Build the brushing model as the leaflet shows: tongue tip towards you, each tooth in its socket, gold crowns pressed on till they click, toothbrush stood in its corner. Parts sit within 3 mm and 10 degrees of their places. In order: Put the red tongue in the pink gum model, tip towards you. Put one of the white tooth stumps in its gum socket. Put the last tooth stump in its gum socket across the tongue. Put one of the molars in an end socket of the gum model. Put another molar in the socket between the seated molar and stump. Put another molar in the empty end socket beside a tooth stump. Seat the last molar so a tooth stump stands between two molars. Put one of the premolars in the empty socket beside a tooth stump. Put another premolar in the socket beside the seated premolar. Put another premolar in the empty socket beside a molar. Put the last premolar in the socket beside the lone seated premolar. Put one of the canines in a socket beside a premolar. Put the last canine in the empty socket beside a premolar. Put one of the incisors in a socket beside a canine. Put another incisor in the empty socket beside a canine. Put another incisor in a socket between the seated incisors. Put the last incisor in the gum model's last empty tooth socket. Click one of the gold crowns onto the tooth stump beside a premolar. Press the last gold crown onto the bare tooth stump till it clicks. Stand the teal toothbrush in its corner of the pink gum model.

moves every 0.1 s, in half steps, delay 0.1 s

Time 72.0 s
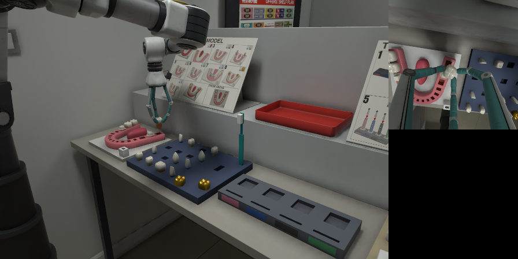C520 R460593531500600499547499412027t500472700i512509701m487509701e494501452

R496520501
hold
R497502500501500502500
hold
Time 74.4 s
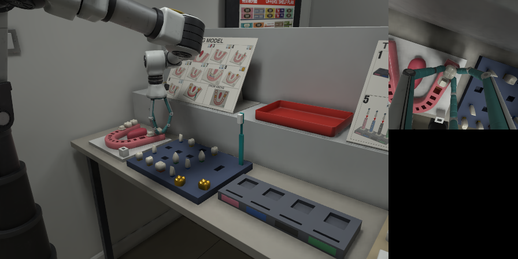C520 R459605532500600500557501417027t500471700i512509701m487509701e492506453

hold
Rt500494500
Rt500494500i501501500m499501500
Rt500495500i500500499m500500499
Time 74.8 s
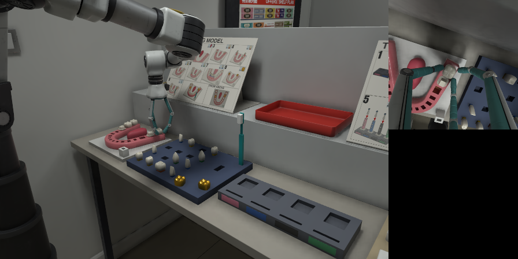C520 R460605532500600500556500417036t500466700i516511701m484510701e492506453

Rt500497500i501500499m499500499
Ri502500499
Rm499500499
hold
Ri500499499
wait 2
R497482500
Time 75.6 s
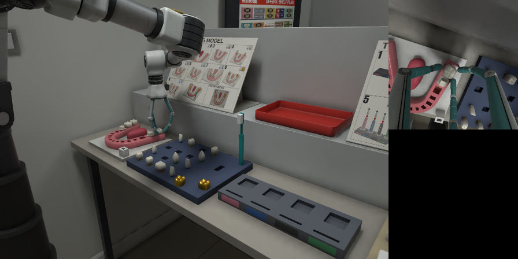C520 R460605532500600500556500417039t500462700i517510699m483510700e492506453

R498464497499502498500
R498440487499510498500
R500428470500522500500
R503438433500540500500
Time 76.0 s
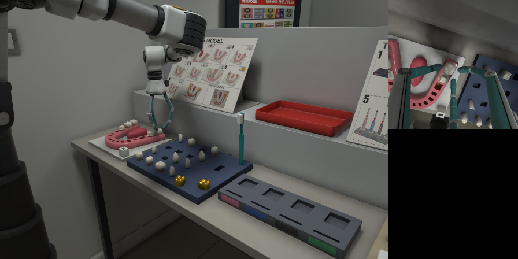C520 R460599531500600500554500416039t500462700i517509699m483510700e493504452

R507458394500556500500
R511478361500566500500
R510488344498570501500e556478376
R510494337498572501500
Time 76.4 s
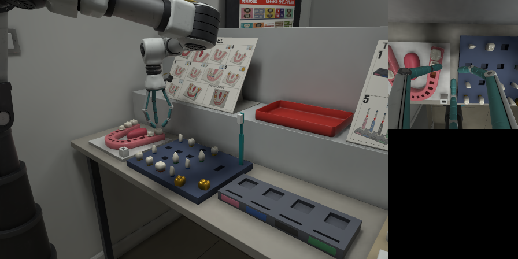C520 R461593514500600501525501403039t500462700i517509699m483510700e501500440

R509498335498572501500
R509498335498572501500
R509498335498572501500
R510498340498572501500
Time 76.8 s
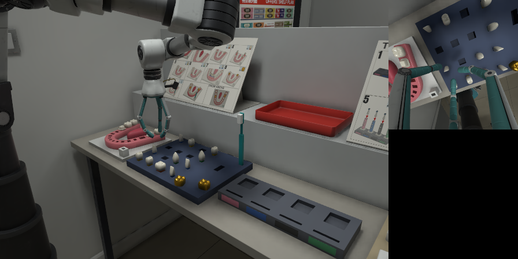C520 R464592487500600501484501401039t500462700i517509699m483510700e509496417

R510506350497572500500
R506526379497572500500
R504550410498568501500
R500568448498550501500
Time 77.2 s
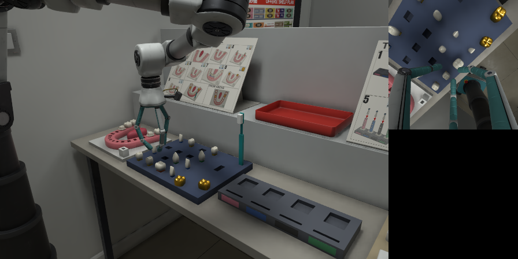C520 R466595463500600501445501416039t500462700i517509699m483510700e511490396

R498570474498530501500
R499560491
R498542497
R497524500
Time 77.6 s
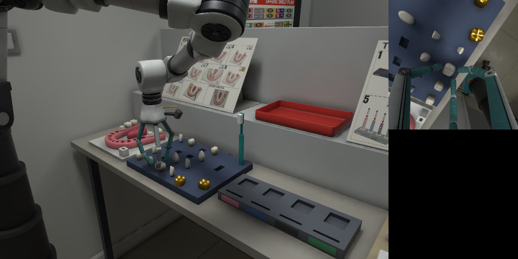C520 R466606459500600500431500427039t500462700i517509699m483510700e511492394

hold
hold
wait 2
Rt500505500i497499501m502498501
hold
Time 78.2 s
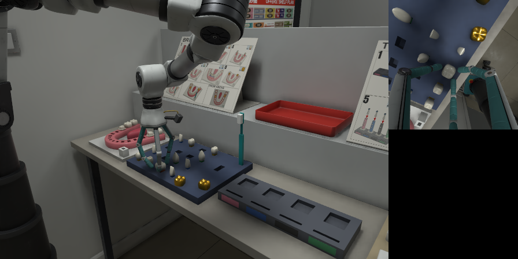C520 R466609459500600500431500428039t500462700i517509699m483510700e510493394

Rt500505500m502498501
Rt500505500i497498500m504498500
Rt500505500i497498500m504498500
Rt500505500i497498500m504498500
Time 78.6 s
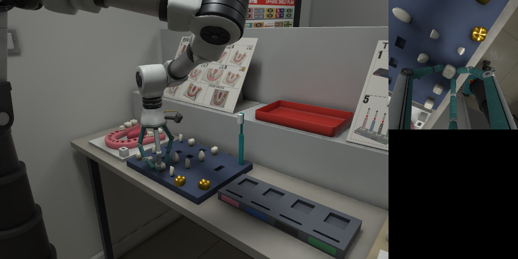C520 R466608459500600500431500427031t500467700i514508700m485508701e510493394

Rt500506499i497498500m504497499
Rt500506499m505497499
Rt500507499i497497500
Rt500507499m504497499
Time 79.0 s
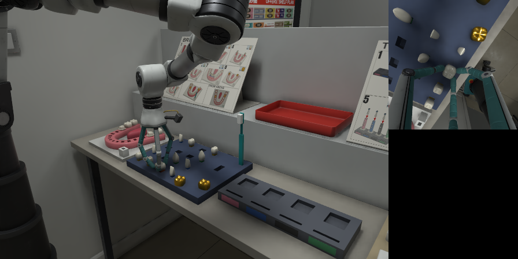C520 R466608459500600500431500427027t500469700i513508701m488507701e510493395

Rm503497499
Rt500508498
hold
hold
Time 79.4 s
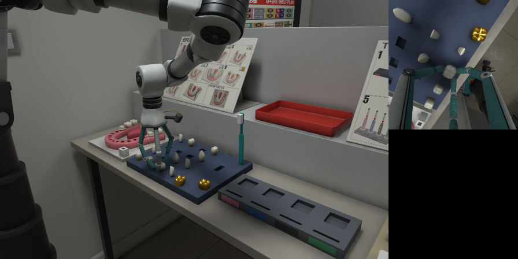C520 R466608459500600500431500427026t500470700i513508702m489508701e510493394

R498484497
R496466498500498500500
R496438501500486500500
R493416510500470500500
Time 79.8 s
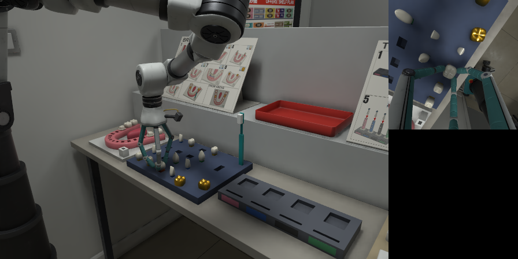C520 R466607459500600500431500427026t500471699i513508702m489508701e511493394

R483408545502452499500e505478516
R469412580500440500500e503498559
R455438619499434498500
R447464645499430498500
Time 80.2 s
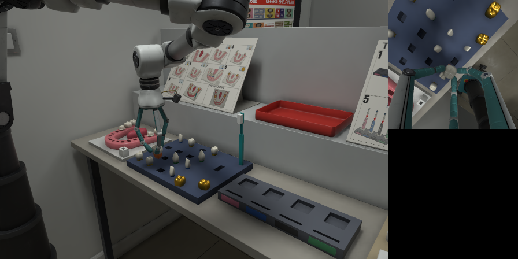C520 R464593464500600501450500414026t500471699i513509702m489509701e511489396

R442484658500430500500
R440492662500430500500
R440494659502430499500
R441498654502430499500e450522642
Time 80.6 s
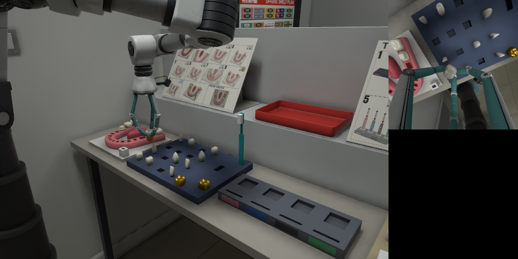C520 R455589489500600499488499401026t500471699i513509702m489509701e508497421

R447504638502430499500
R454514617502430499500
R466530586502430499500
R478544555503434500500
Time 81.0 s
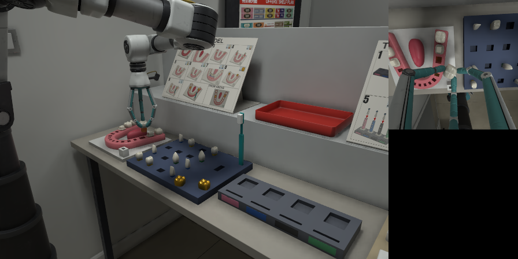C520 R447590513500600499528499404026t500471699i513509702m489509701e499501444

R488546528503452500500
R494538509
R497522502
hold
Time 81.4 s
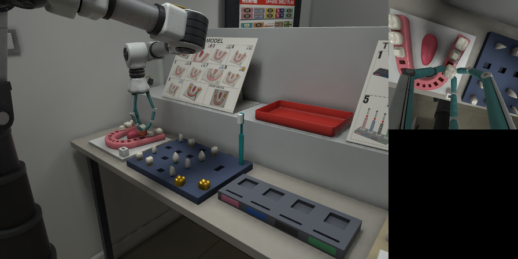C520 R444597521500600500555500417026t500471699i513509702m489509701e494504451

hold
hold
hold
R497500500
R497502502
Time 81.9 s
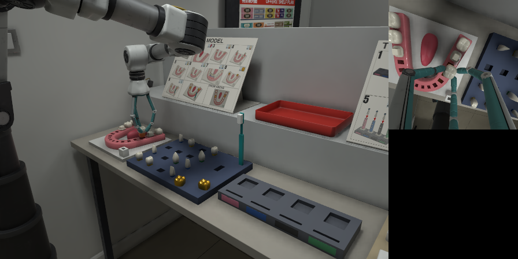C520 R444599521500600500556500417026t500471699i513509702m489509701e494505451

R497506502500498500500
R497508502
R497510500
R496512498
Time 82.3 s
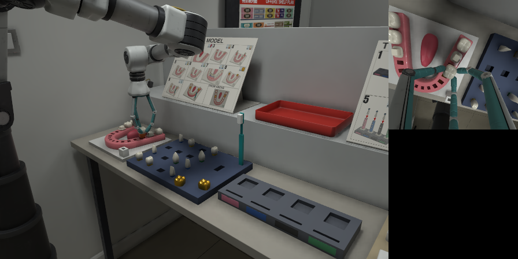C520 R444600522500600500557500418026t500471699i513509702m489509701e493505451

R496512498
R496512498
R499512498
R499512498
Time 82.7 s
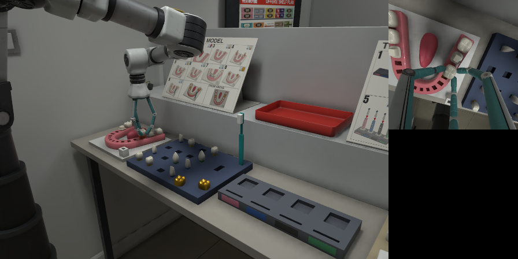C520 R444602522500600500557500418026t500471699i513509702m489509701e493506451

R499512498
R497510500
R497508500
hold
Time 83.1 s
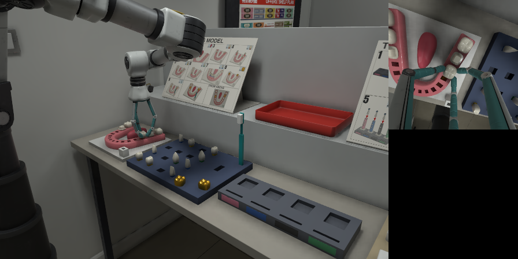C520 R444604522500600500557500418026t500471699i513509702m489508701e492507451

hold
hold
Rt500495500i500500501m497502500
Ri500500501
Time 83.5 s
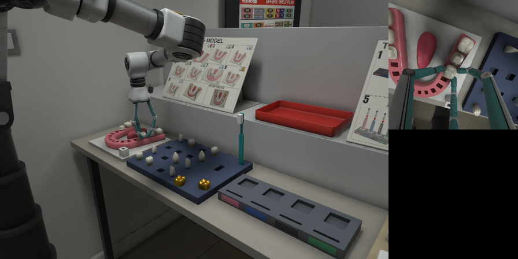C520 R444605522500600500557500418026t500471699i513509702m489508701e492508451

Rt500495500i500499500m497502500
Rt500497500i500500499m499501500
Rt500499500i503501499m499499499
Rt500501500i502501499m500499499
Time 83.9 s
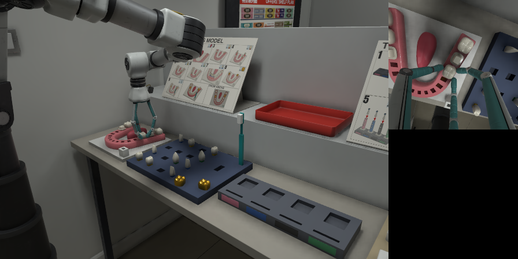C520 R444605522500600500557500418033t500465699i513508702m486510701e492508451

Ri502501499
Ri501500499
Ri501500499m499499499
hold
Ri500500499
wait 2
R496482498
R498466497500502500500
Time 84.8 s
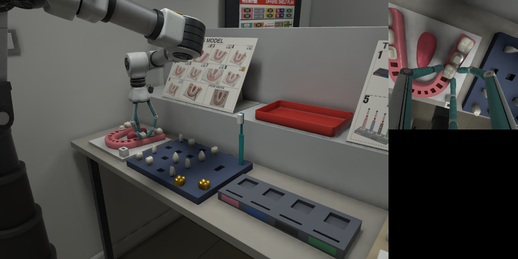C520 R444605522500600500557500418033t500466699i515509700m485508699e492508451

R497444492500512500500
R499436481500524500500
R499440461500540500500
R499454441500556500500
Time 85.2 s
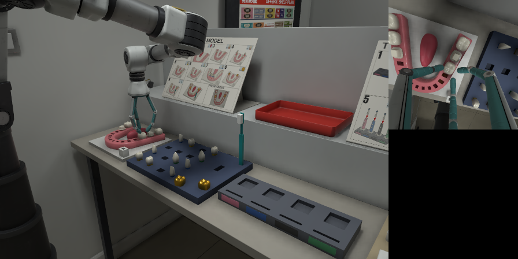C520 R444598521500600500552500415033t500466699i515509700m485508699e494505450

R500472421499566498500
R497486408499570498500
R498494398500572500500
R498498395500572500500e532494422
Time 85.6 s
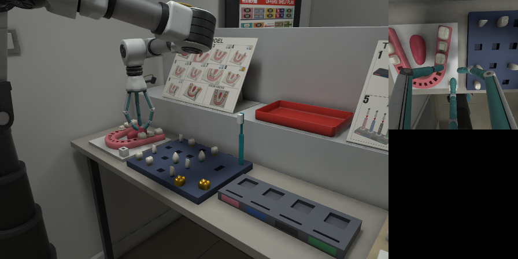C520 R444592509501600501520501402033t500466699i515509700m485508699e499503442

R499498397500572500500e531490423
R499500400498572501500
R497508408498572501500
R497518418498572501500
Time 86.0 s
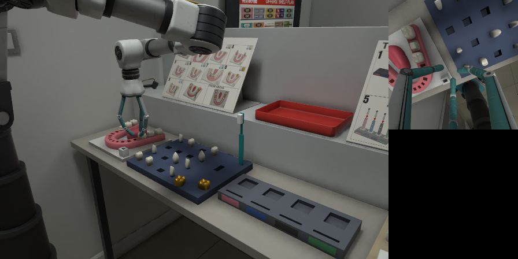C520 R445592492500600501479501402033t500466699i515509700m485508699e504502429

R497532438498572501500
R497546458500568500500
R496558478500550500500
R497562490499530498500
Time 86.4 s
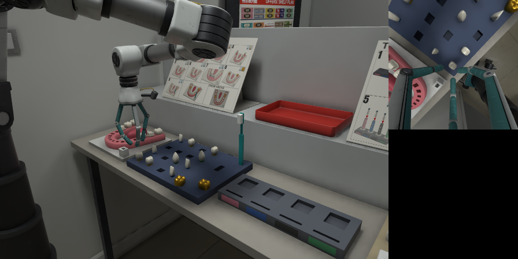C520 R445597481500600501441500419033t500466699i515509700m485508699e506504420

R498554497
R499542498
hold
R497510500
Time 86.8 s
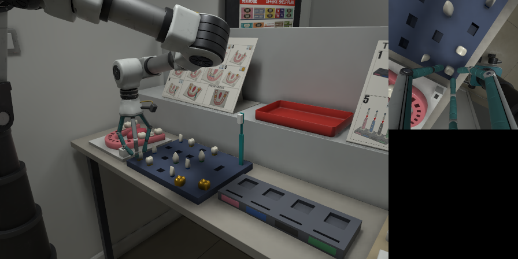C520 R445607480500600500431500428033t500466699i515509700m485508699e504508420

hold
hold
hold
Rt500504501i498498501m504498500
Ri496497500
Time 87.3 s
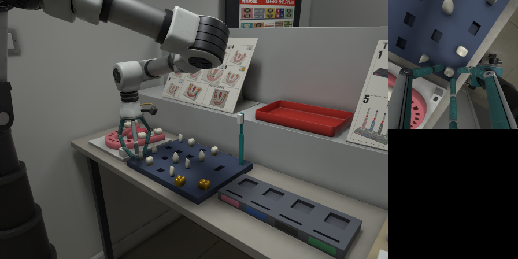C520 R445608480501600500431500428033t500466699i515509700m485508699e504509420

Rt500504500i496497499m504498500
Rt500505500i494497499m504498500
Rt500506500i495497499m505498500
Rt500505500i495498499m505497499
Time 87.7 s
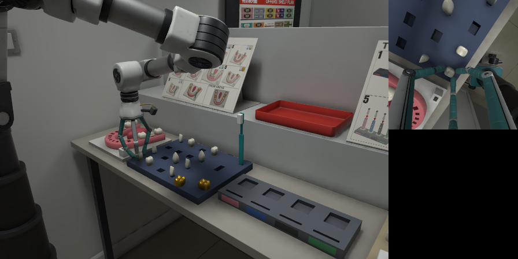C520 R445608480501600500431500428023t500472700i511506699m489506699e504509420

Rt500506499i495497498m506496498
Rt500508499i494496498m506495498
Rt500508498
Rm505494497
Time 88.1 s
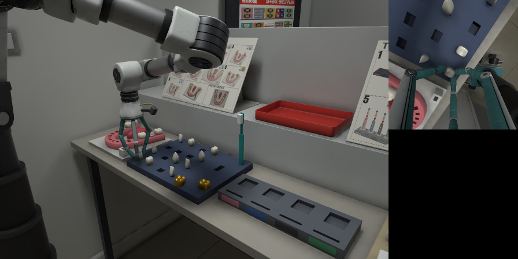C520 R445608480501600500431500428019t500474700i509505699m491506700e504509420

Ri494495497
Rt500508498m505493497
hold
hold
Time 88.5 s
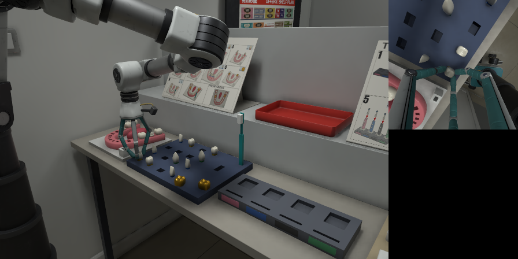C520 R445608480501600500431500428018t500474700i508505699m491505699e504509420

R496484498
R497466500500502500500
R496440501500512500500
R493422507500526500500
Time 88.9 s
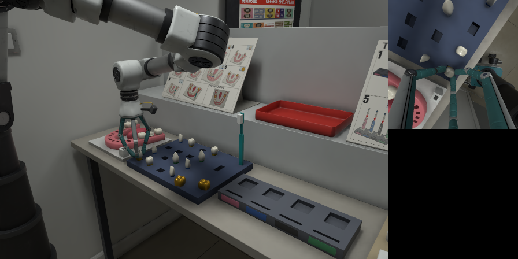C520 R445607480501600500431500428018t500474700i508505699m491505699e505508420

R479412532500540500500e503478525
R463414561500552500500
R443434598500558500500
R429460623500560500500
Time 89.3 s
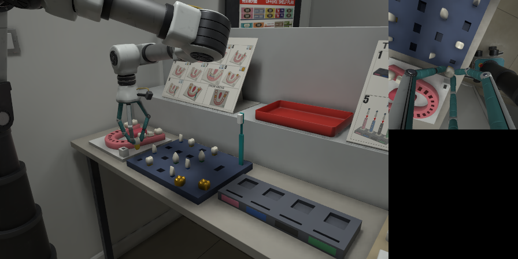C520 R443595483500600500421500439018t500474700i508505699m491505699e505505424

R419480638500562500500
R416490643500562500500
R414496644500562500500
R416496643502560499500
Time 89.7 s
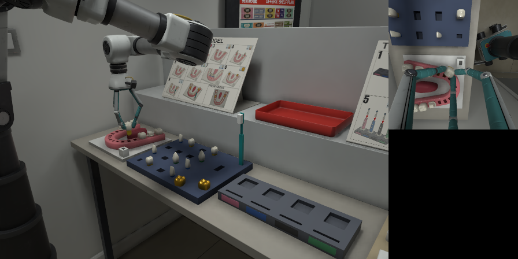C520 R430589506500600500403500475018t500474700i508505699m491505699e494511445

R418496639502560499500
R421498629502560499500
R430508615503562500500
R442518597504562499500
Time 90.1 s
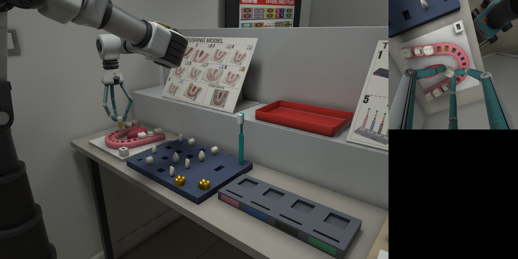C520 R416589529500600499400500510018t500474700i508505699m491505699e477515465

R459534569503562500500
R473544544503558500500
R485544521502540499500
R493536507502522499500
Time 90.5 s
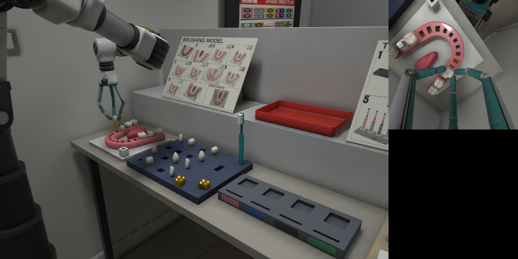C520 R408593543500600499410500544018t500474700i508505699m491505699e464518473

R496522501
hold
hold
hold
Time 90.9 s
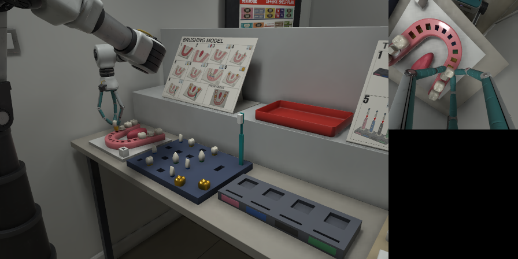C520 R408598544500600500415500552018t500474700i508505699m491505699e462520473

hold
R497500500
R498504501
R498508501
R497510500
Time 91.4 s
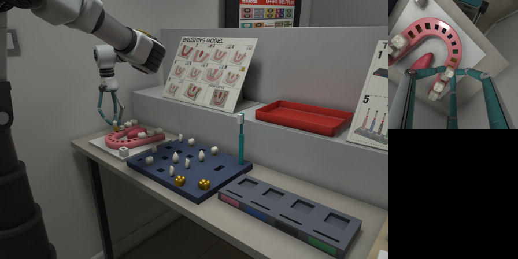C520 R408599544500600500415500552018t500474700i508505699m491505699e461520473

R499510498
R499512498
R499512498
R497512500
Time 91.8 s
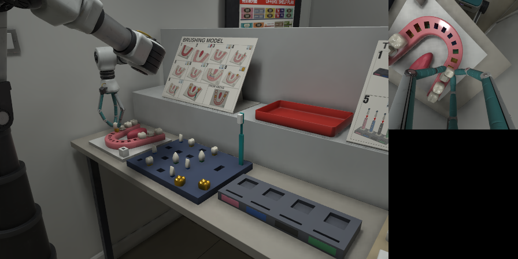C520 R408601545500600500415500552018t500474700i508505699m491505699e461521473

R496512498
R496512498
R499512498
R497510500
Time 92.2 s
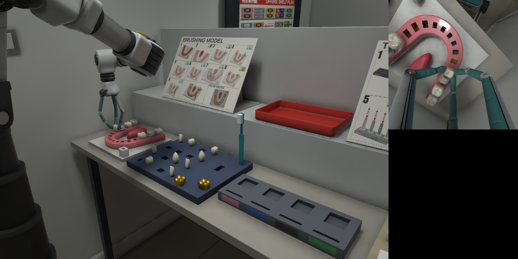C520 R408604544500600500415500552018t500474700i508505699m491505699e460522473

R497508500
hold
hold
hold
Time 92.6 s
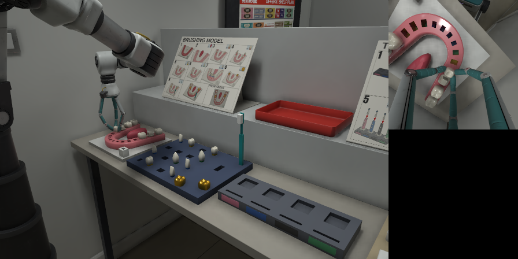C520 R408605544500600500415500552018t500474700i508505699m491505699e460523473

Rt500496500i503502500m497502500
Ri503502499m497501499
Rm497501499
Rt500496499i503502500m497502500
Ri503501501
